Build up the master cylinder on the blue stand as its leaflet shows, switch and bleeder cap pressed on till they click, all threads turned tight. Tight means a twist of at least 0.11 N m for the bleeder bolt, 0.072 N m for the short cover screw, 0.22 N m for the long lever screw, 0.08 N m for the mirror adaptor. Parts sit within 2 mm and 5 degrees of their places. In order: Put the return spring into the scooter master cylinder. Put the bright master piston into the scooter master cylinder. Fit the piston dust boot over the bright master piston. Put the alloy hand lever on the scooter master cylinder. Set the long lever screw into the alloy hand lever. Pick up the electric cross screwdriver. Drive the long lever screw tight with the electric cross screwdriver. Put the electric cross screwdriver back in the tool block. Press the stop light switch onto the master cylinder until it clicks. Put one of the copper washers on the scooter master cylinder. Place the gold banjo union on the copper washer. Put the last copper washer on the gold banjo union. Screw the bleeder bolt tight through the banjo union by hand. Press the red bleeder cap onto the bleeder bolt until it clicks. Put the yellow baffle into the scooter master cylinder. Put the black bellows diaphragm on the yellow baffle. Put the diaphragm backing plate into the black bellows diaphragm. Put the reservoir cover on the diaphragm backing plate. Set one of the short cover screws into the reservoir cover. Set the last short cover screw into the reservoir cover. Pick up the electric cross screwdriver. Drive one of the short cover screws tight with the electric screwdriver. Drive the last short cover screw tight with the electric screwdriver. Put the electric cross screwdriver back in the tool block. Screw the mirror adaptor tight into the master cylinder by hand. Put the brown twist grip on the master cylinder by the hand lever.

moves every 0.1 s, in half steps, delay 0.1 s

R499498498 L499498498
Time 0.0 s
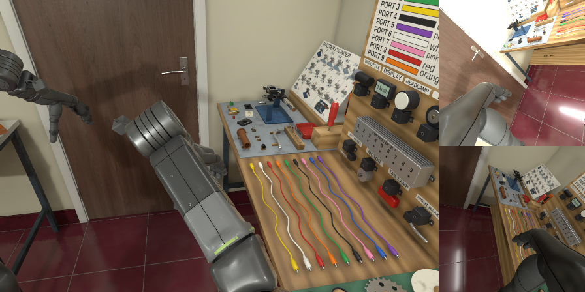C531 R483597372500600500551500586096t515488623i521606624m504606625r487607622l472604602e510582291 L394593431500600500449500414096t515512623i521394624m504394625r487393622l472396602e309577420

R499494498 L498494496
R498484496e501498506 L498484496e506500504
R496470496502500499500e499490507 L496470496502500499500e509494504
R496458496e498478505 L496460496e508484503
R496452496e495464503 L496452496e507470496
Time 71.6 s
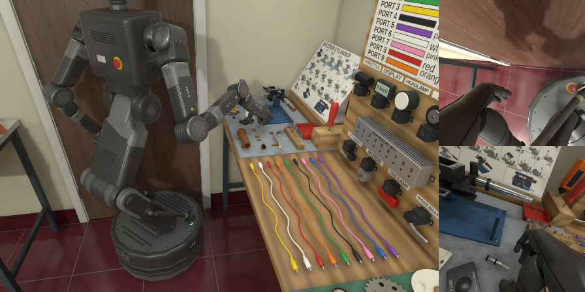C531 R545654552502596527600500492032t516512614i516573608m507543574r490540566l479539560e473621479 L346734570538583459571445455096t515512623i521394624m504394625r487393622l472396602e326612544

Rt501510497i500495500
Rt502511499i501495500
Rt501508500
Rt500498500
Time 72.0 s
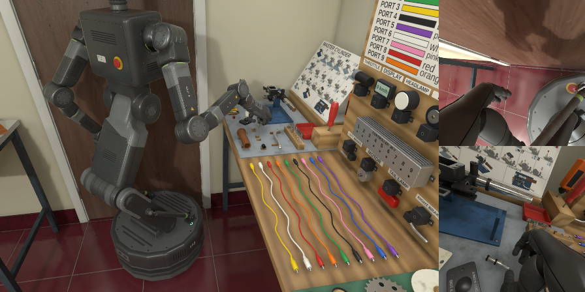C531 R545654552502596527600500491013t517527606i518565608m507543574r490540566l479539560e473621479 L346734570538583459571445455096t515512623i521394624m504394625r487393622l472396602e326612544

Rt499498500i500496499m500500498r500500498l500500498
Rt500499500i499500500m499500500r500500501l501500500
Rt501503500i500501500m500500501r500500501
R501504502t501504500r500500501l500500501
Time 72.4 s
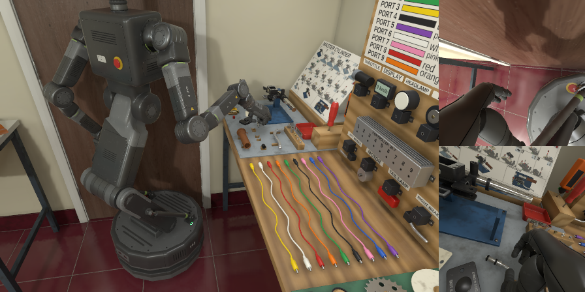C531 R545654552502596527600500491012t517526606i518562607m506543573r490540566l479539559e473621479 L346734570538583459571445455096t515512623i521394624m504394625r487393622l472396602e326612544

R499520503t500501500i500499500m500501500r500500499
R497532504i499500500r500500499
R496532502t500501500r500501500
R498524501t500502500i500501500m500500501r500500501
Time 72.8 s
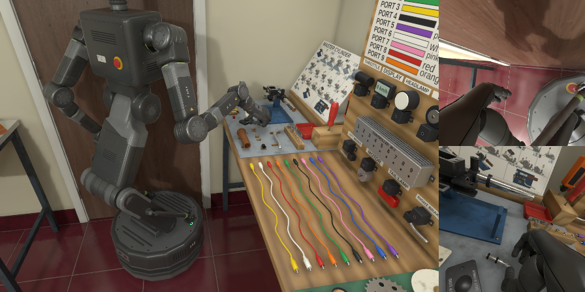C531 R545658552502596527600500491010t517528606i518563608m506544574r490540566l478539560e471622479 L346734570538583459571445455096t515512623i521394624m504394625r487393622l472396602e326612544

R501518502
R501514502
hold
R499502503
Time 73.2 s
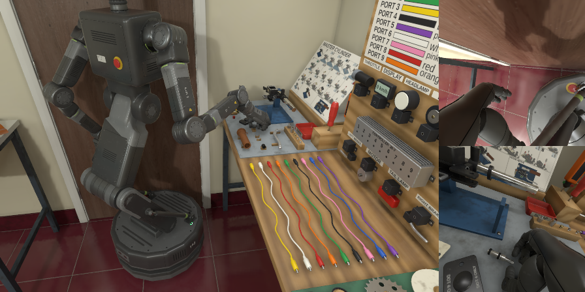C531 R545661552502596527600500491009t517530606i518564608m506544575r490540566l478539560e470622480 L346734570538583459571445455096t515512623i521394624m504394625r487393622l472396602e326612544

R499502503500500500500
hold
Rt500501501i500499501
Rt500504501i500495501
Ri500495500
Rt500504500i501495500
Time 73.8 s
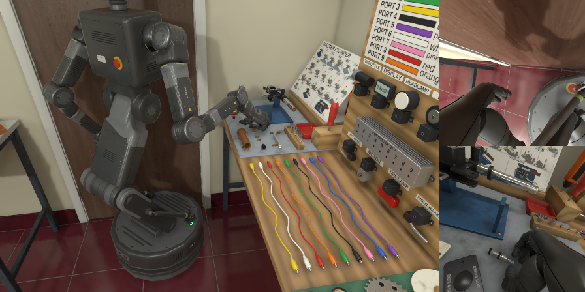C531 R545661552503596527600500491005t518533606i518561608m506544575r490540566l478539560e470622480 L346734570538583459571445455096t515512623i521394624m504394625r487393622l472396602e326612544

Ri501495500
Ri501495500
Rt499502500i500495500
Rt500502500i500497500
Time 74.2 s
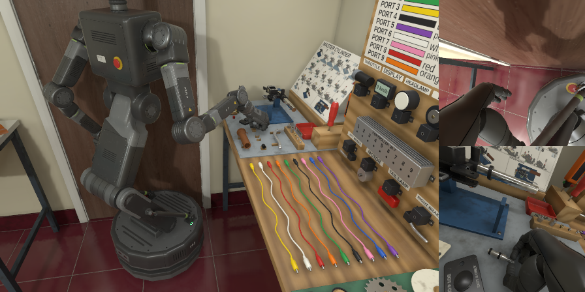C531 R545661552503596527600500491000t518535606i519556608m506544575r490540566l478539560e470622480 L346734570538583459571445455096t515512623i521394624m504394625r487393622l472396602e326612544

Rt500500499i500499499m500500499r500500499
Rt501502498i501497497m500500497r500500498l501500498
Rt501504497i501495496r500500497
Ri501495498m500500497r500500497l501501497
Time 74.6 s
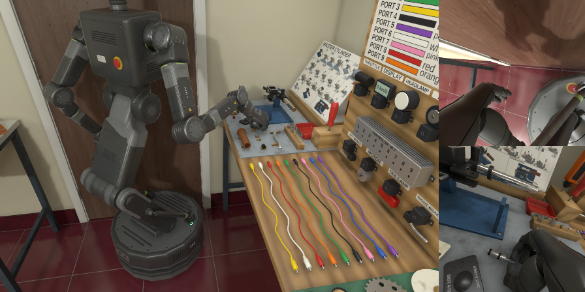C531 R545661552503596527600500491000t518536606i519555607m506544573r490540566l479539559e470622480 L346734570538583459571445455096t515512623i521394624m504394625r487393622l472396602e326612544

Rt500505498i501495498m500500497r500500497
R501500502t500503500i500497500m500500497r500500497l501500497
Rt500504499i500497499m500500497r500500497l500500498
Ri500496498m500500497r500500497l500500498
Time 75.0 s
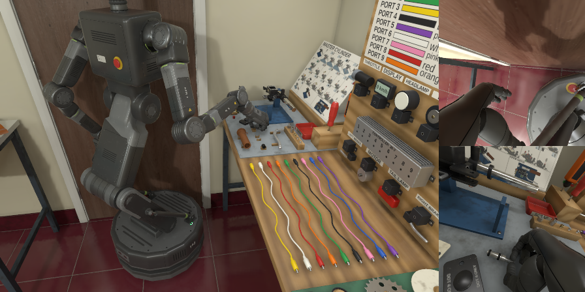C531 R545661552503596527600500491000t518536605i519554607m506544569r490540561l479540555e470622480 L346734570538583459571445455096t515512623i521394624m504394625r487393622l472396602e326612544

R501498502t501505498i501495498m500500497r500500497l500500498
R501490502t501506498m500500497l500501498
R499480503t501505498m500500497r500501498l500501498
R496472506500500496500t500503499i500497499
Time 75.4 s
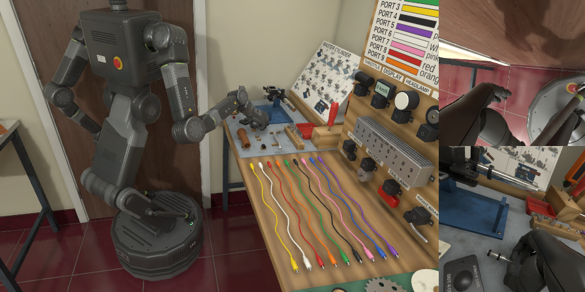C531 R545661552502596527600500491000t518536606i519553608m506544566r490540558l479540553e470622479 L346734570538583459571445455096t515512623i521394624m504394625r487393622l472396602e326612544

R495464512502498490500t500502499i500498499r499502500
R496450522501494479500m500500501l500500501
R505436533503492470500m500500502r500501501e499498498
R521428541503490465500r500500501e509500504
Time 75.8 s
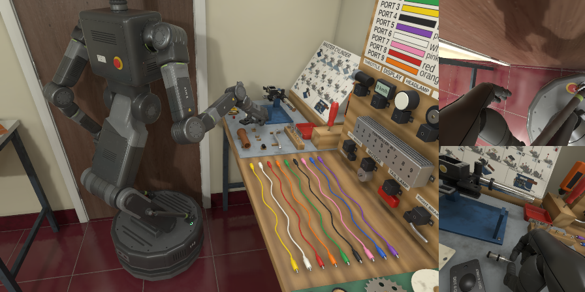C531 R545652555511595528599491494000t518536606i519554608m507544564r490542558l478541553e470622479 L346734570538583459571445455096t515512623i521394624m504394625r487393622l472396602e326612544

R538426544504490462500e517502512
R549430545501490462500e523504520
R558436545501490462500e530504523
R564448544499490462500e533502526
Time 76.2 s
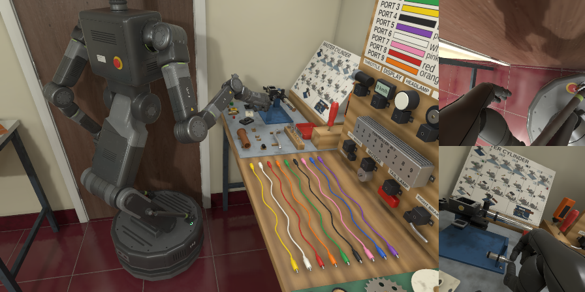C531 R553638563532589531594466500000t518536606i519554608m507544566r490542559l478541553e475623483 L346734570538583459571445455096t515512623i521394624m504394625r487393622l472396602e326612544

R568462542498492465500i501497498m500500501l501500501e534502528
R571480538499494471500i501496498
R565496532501496479500t501504498i501495497m500500499r500500499l500500499
R549506522500498487500r500501498
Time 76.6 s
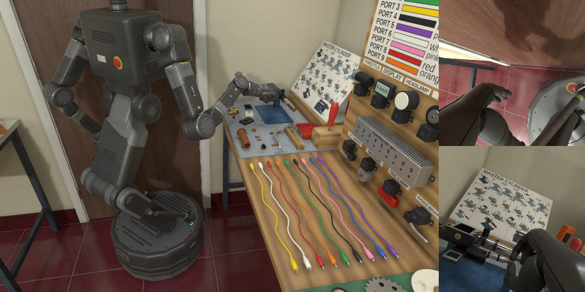C531 R567632571549581533585447505000t518536606i519554608m507544566r490542559l479541554e482623490 L346734570538583459571445455096t515512623i521394624m504394625r487393622l472396602e326612544

R531508513500498491500t501505498i501495497m500501498l500501498
R514504506m500501498r500501498
Rt500502499i500498498
R501498502i500498499m500500501r500500501l501500501
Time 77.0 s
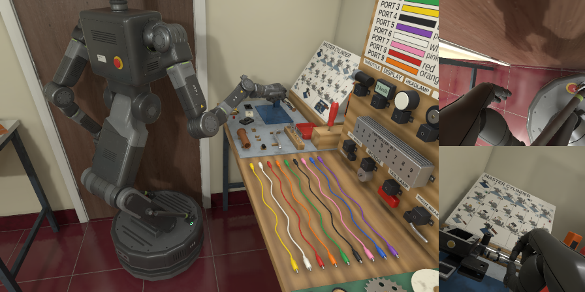C531 R572633573552578534582443506000t518536606i519553608m507545564r490543557l478542552e483624492 L346734570538583459571445455096t515512623i521394624m504394625r487393622l472396602e326612544

Rm500499502r500499502l501499501
Rl500499502
R500508504506498504500m500500502
R500518504514496506500
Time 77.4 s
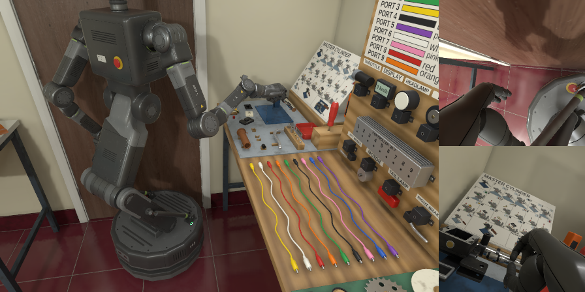C531 R572633573552578534582443506000t518536606i519554608m507544565r490542558l478541553e483624492 L346734570538583459571445455096t515512623i521394624m504394625r487393622l472396602e326612544

R499524503514496506500
R497524504511498504500
R498518505505500497500
R500512509503500492500
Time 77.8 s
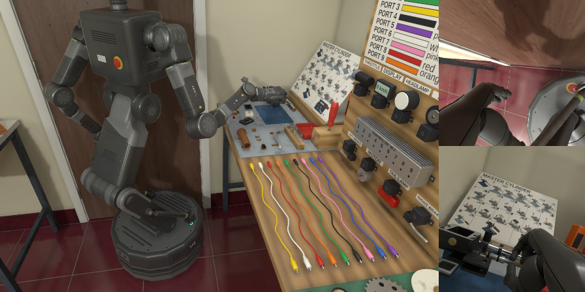C531 R572637574549577542584445503000t517536606i519554608m507545566r490542559l478541553e479625492 L346734570538583459571445455096t515512623i521394624m504394625r487393622l472396602e326612544

R501506511500500487500
R498502514501500484500
R496500515503500483500e468516525
R496500515503500483500t501503499i501497498l501500500
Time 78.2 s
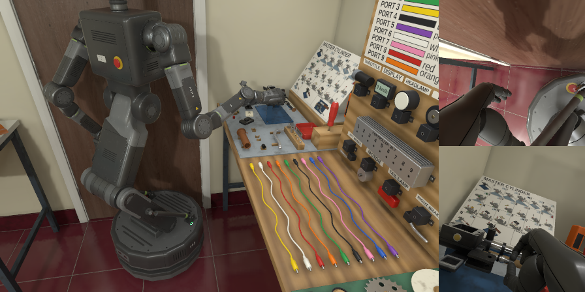C531 R572638575554572542579439502000t518536606i519554608m507545566r490542559l478541553e476627495 L346734570538583459571445455096t515512623i521394624m504394625r487393622l472396602e326612544

R498500514503500487500
R498500514501500493500t500502499
R500500513500500496500
R499498512r500500501
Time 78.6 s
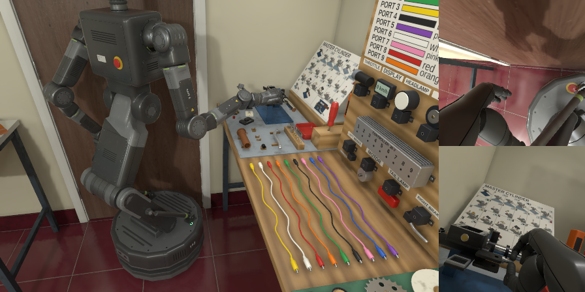C531 R572638578561567543574432501000t518536606i520554608m507545567r490542559l479541553e471629501 L346734570538583459571445455096t515512623i521394624m504394625r487393622l472396602e326612544

R499500512
R499500512
R498500510
hold
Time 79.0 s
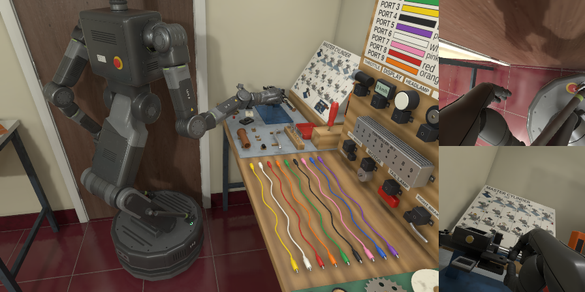C531 R572638580561566544573432501000t517536606i520554608m507545567r490542559l479541554e470630503 L346734570538583459571445455096t515512623i521394624m504394625r487393622l472396602e326612544

hold
hold
R502500504
R501500506
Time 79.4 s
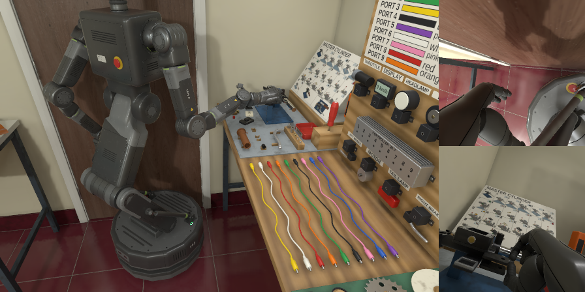C531 R571638580561566543573432501000t517536606i520554608m507545567r490542559l479541554e470630503 L346734570538583459571445455096t515512623i521394624m504394625r487393622l472396602e326612544

R500500509
R499502507
R500504504
R500504504
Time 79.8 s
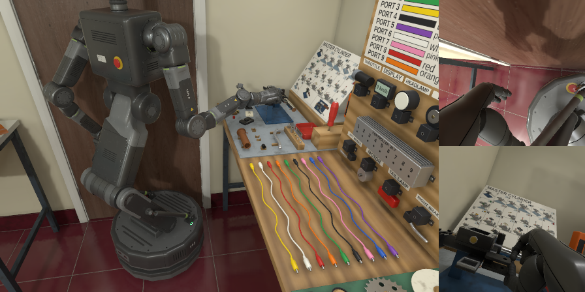C531 R571639581561566543573432501000t517536606i520554608m507545567r490542559l479541554e470630504 L346734570538583459571445455096t515512623i521394624m504394625r487393622l472396602e326612544

hold
hold
Rt502503500i500497499
Rt502503499r500500499
